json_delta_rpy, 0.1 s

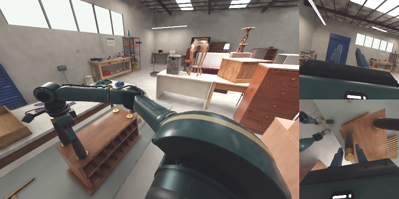R 552 -186 423, 0 0 -100, 98 -18 0, 38. L 521 260 782, 89 -9 46, -10 -100 0, 42. Base. Head -60 29. Camera 75 -79 783, 44 -76 -48, -87 -50 0

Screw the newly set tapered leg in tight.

{"right": {"rotation": {"roll": 0.1, "pitch": 0.0, "yaw": 11.6}}}
